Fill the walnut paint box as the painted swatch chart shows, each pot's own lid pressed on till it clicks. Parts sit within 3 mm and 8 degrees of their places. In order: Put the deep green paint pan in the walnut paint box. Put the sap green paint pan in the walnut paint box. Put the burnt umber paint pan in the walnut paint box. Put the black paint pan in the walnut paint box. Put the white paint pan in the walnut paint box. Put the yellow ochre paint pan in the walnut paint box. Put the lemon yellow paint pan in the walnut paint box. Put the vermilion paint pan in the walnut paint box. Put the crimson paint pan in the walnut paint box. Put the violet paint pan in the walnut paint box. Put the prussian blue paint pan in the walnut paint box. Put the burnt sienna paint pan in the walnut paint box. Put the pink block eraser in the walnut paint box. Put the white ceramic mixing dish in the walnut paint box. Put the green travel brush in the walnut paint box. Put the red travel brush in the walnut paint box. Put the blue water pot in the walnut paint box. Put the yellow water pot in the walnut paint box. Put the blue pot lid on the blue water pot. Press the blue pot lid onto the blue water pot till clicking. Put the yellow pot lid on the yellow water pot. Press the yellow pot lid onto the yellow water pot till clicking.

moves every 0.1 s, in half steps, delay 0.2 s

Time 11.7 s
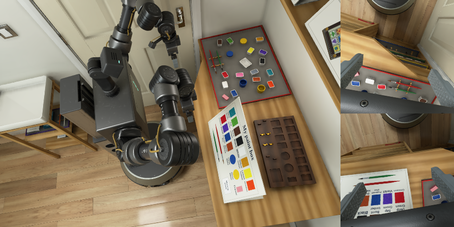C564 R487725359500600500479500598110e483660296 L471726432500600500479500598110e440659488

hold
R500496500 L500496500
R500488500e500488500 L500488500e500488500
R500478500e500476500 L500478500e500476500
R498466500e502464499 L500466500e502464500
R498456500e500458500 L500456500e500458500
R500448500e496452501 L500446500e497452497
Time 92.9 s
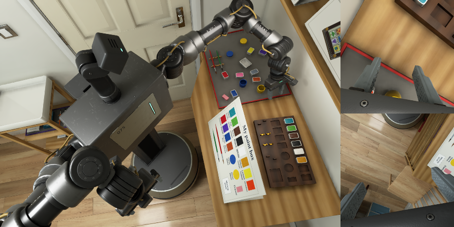C564 R457676266500600500567500574110e403611233 L597778398511595472411497454054e548686450

L476500617500482500500e437494556
L477498616500482500500e437498552
L476500617501484498500
L476500617503484499500
L475500619502484501500
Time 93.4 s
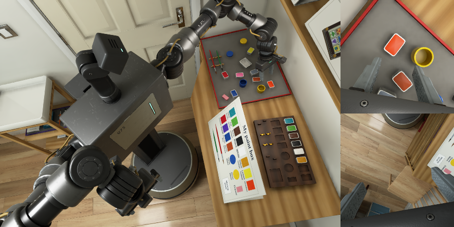C564 R457676266500600500567500574110e403611233 L592778428516595475419498441054e531684466

L478498618500484500500
L478500618501484498500e454498526
L476500617503482499500
L477500616501482498500
L479500608501484498500
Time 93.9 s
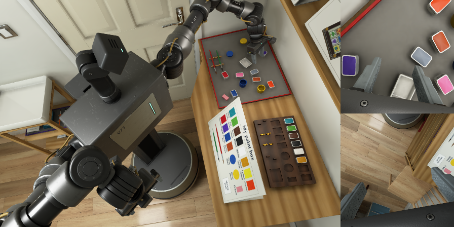C564 R457676266500600500567500574110e403611233 L586778458520595478428499430054e518681474

L480502597503486499500
L488514561502492501500
L495524529
L501520507
hold
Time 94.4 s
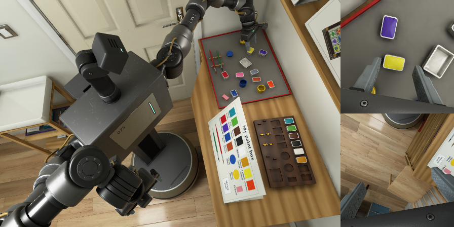C564 R457676266500600500567500574110e403611233 L581780481523596481437500423054e513681477

hold
hold
hold
hold
L501518498500498500500
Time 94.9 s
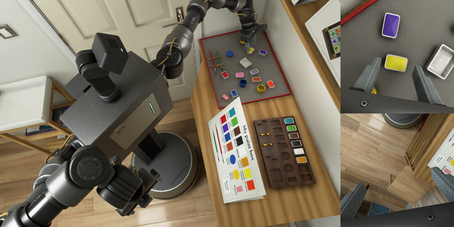C564 R457676266500600500567500574110e403611233 L581782481523596481437500422054e514682476

L503536499e507528495
L502540501e512528495
L501532503
L497520501
L499506497
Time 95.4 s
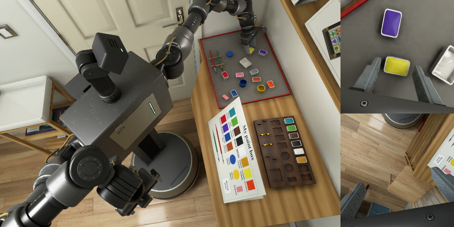C564 R457676266500600500567500574110e403611233 L582789481523596481438500422054e515686476

hold
L500498500500500500494
hold
L500500500500500500494
L500500500500500500494
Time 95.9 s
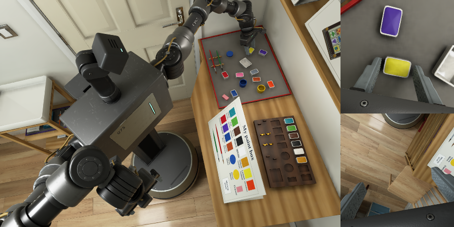C564 R457676266500600500567500574110e403611233 L582790481523596481438500422048e516687475

hold
L498498499500500500494
hold
L500500500500500500494
hold
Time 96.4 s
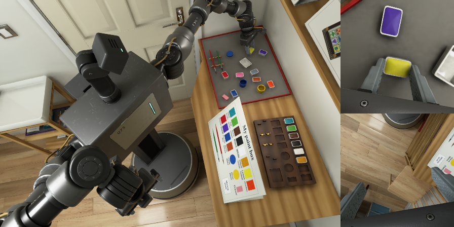C564 R457676266500600500567500574110e403611233 L582790481523596481438500422041e516687475

hold
hold
L499472497
L501448489
L506436461500506500500
L513444428500510500500
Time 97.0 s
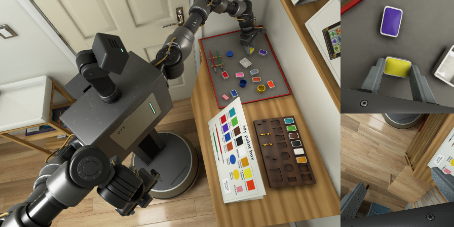C564 R457676266500600500567500574110e403611233 L582789481523596481438500422041e516686475

L519466402500514500500e504492500
L522488391500514500500
L524500387500514500500
L521500388500516500500
L519500387498516499500
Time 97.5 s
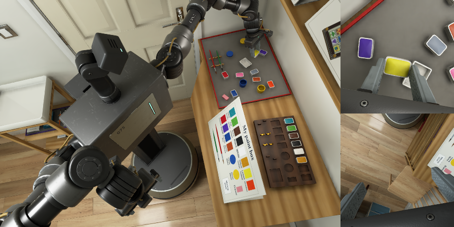C564 R457676266500600500567500574110e403611233 L585777463522596480431500427041e515681476

L519498387498516499500
L520500385500514500500
L522500386500514500500
L522500386499516502500
L522500386499516502500
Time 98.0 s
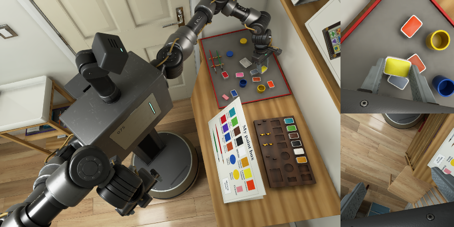C564 R457676266500600500567500574110e403611233 L590778434519596477422501437041e526682470

L520500390500514500500
L519498387498514499500
L520498390498516499500
L521500388500516500500
L522500386500514500500e560508427
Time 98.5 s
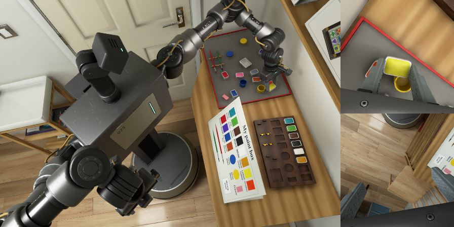C564 R457676266500600500567500574110e403611233 L596778405515595475415500448041e541684457

L522500386501514498500e559502420
L521498388501516498500
L520498390500516500500
L518498389500514500500
L518500389500514500500
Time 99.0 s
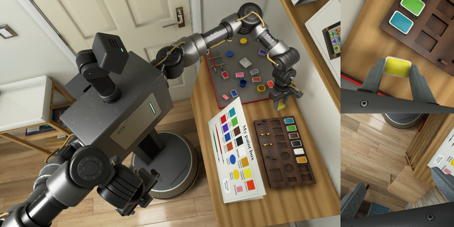C564 R457676266500600500567500574110e403611233 L601778376512596473408500460041e556686438

L520500390500514500500
L521498388498514499500
L521498388498516499500
L520500390501516498500
L519500387501516498500
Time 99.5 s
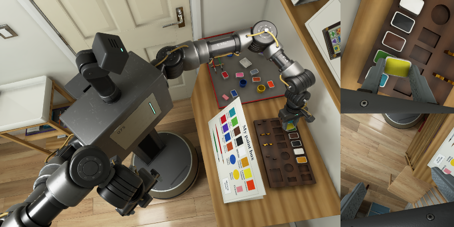C564 R457676266500600500567500574110e403611233 L607778348508595471404500473041e566688413

L521500388501514498500
L521498388500514500500
L521500392500514500500
L518504400498512499500
L516510417499510497500
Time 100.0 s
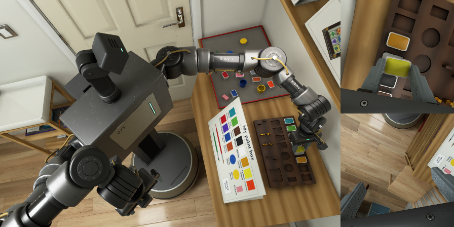C564 R457676266500600500567500574110e403611233 L612778319504596471401500486041e568690381

L511522450501506498500
L505530480
L504524502
L503510504498500499500
hold
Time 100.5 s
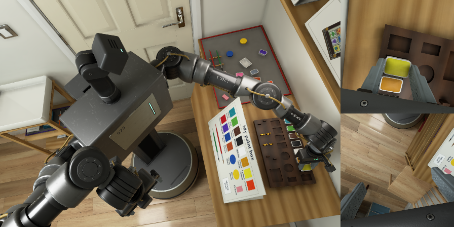C564 R457676265500600500567500574110e403611233 L615782301502596471400500494041e560696352

hold
L498508499
L498518499
L500522500
L502520501
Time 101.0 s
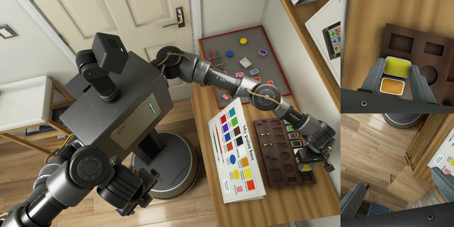C564 R457676266500600500567500574110e403611233 L615783302502595470400500494041e560698352

L500512500
L500504500
hold
hold
L500500500500500500510
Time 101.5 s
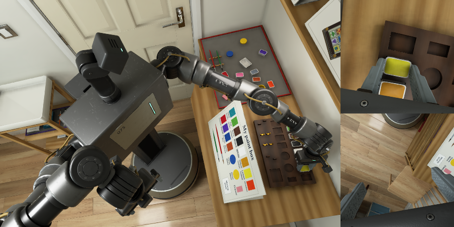C564 R457676266500600500567500574110e403611233 L615787302502595470400500494041e558701350

hold
hold
hold
L499496502
L500474504500498500500
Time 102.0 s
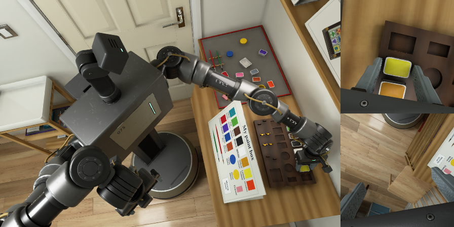C564 R457676266500600500567500574110e403611233 L615787302502595470400500494051e558701350

L499452515500494500500
L493452541500482500503
L488468570497470501500
L489482590496464500500
L488492594496462500500e519492640
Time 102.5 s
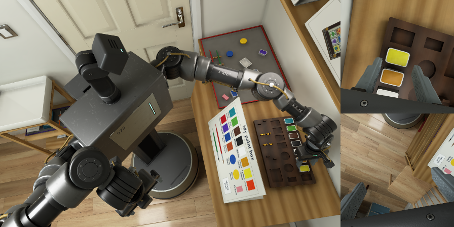C564 R457676265500600500567499574110e403611233 L614780307505596471401501485051e564695361

L486500593498460499500
L485500591498460499500
L485500591496462500500
L488498594496462500500
L487500596498462499500
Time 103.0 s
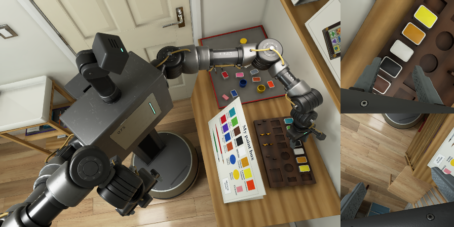C564 R457676266500600500567500574110e403611233 L611778331517594472412501452054e568693397

L488500594498462499500
L488502594498460499500
L488500594497460496500
L487500596497462496500
L486500598499462497500
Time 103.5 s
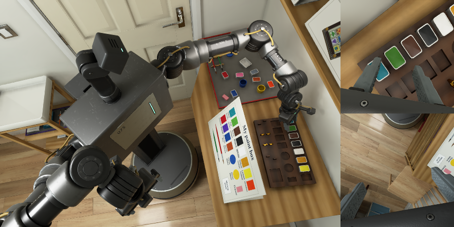C564 R457676266500600500567500574110e403611233 L608778355527593477434500425054e563692421

L486500598499460497500
L487500596499460497500
L487498596499460497500
L487498596499460497500
L487498596499462497500
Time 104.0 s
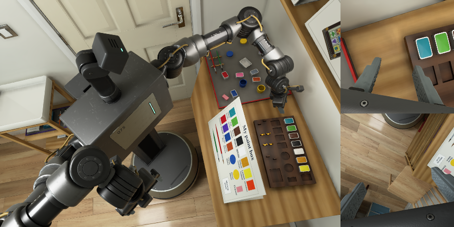C564 R457676266500600500567500574110e403611233 L605778380536592486464500407054e555690439

L487500596499462497500
L485500595499462497500
L484500597501460498500
L486500589502464496500
L489500577502468496500
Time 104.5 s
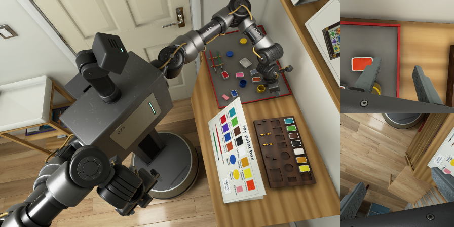C564 R457676266500600500567500574110e403611233 L601778405541591499498499400054e546687452

L492512554501478498500
L496524527
L499524506500498500500
hold
hold
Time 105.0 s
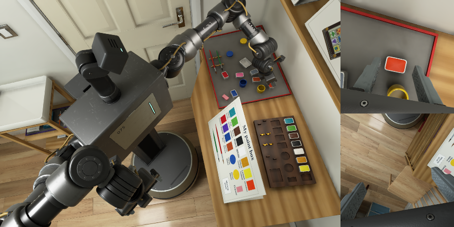C564 R457676266500600500567500574110e403611233 L599781419542590508518500402054e541684458

L498498499
hold
hold
L500518500
L500534500
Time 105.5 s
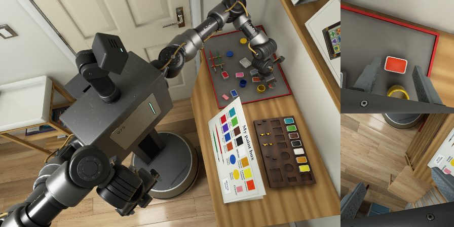C564 R457676266500600500567500574110e403611233 L599782419542590508518500402054e541685458

L500540500
L500532500
L500520500
hold
hold
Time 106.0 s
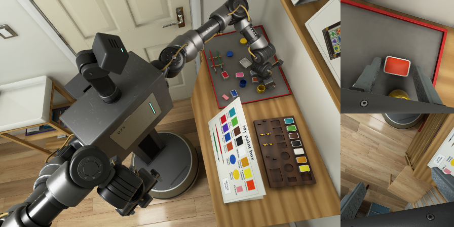C564 R457676266500600500567500574110e403611233 L599789419542590508518500402054e543687455

L498498499500500500494
hold
hold
L499500502500500500494
hold
L500500500500500500494
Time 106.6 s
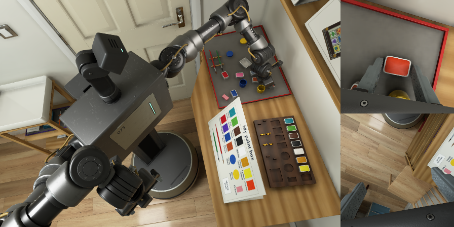C564 R457676266500600500567500574110e403611233 L599790419542590508518500402048e543687455

hold
L500500500500500500494
hold
hold
L499472497500502500500
L502446487500504500500
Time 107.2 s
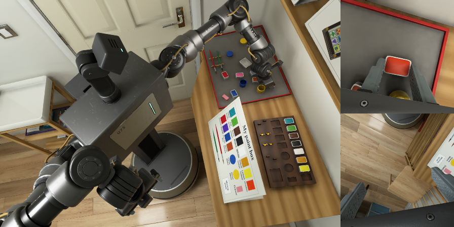C564 R457676266500600500567500574110e403611233 L599790419542590508518500402041e543687455

L508434457500516500500
L510446425500528500500
L514468402500536500500
L518490395502538501500
L519500392500540500500e543512452
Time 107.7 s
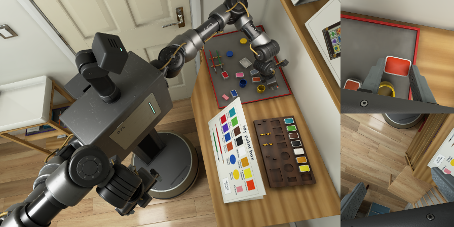C564 R457676266500600500567500574110e403611233 L601777409543590502504500400041e543685456

L517500392500540500500e541508449
L515496392498540499500e537510447
L511500394500540500500
L514500393500540500500
L514500393500540500500
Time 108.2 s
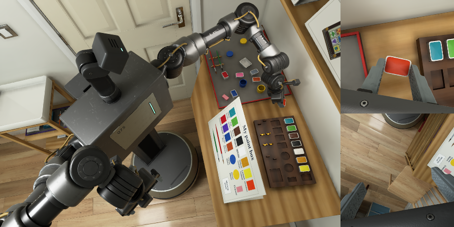C564 R457676266500600500567500574110e403611233 L605777381541590487469500405041e552688443

L514500393500540500500
L513500395498540499500
L512498393498540499500
L511500394500540500500
L513500395500540500500
